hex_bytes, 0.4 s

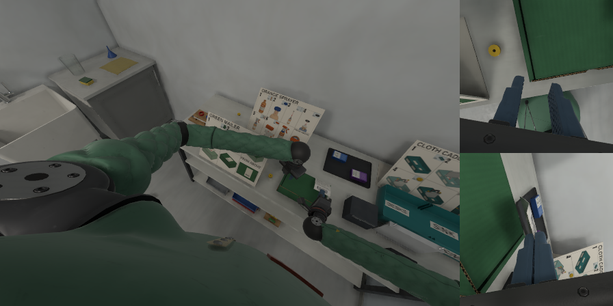R 435 748 302, 52 29 81, 16 -96 24, 0. L 284 718 385, 12 99 8, 55 0 -84, 30. Base. Camera 895, 0 81 58, 100 1 0

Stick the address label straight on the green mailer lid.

A1F7B78057AC7F97F4FFF800800800800800800B9E800800800
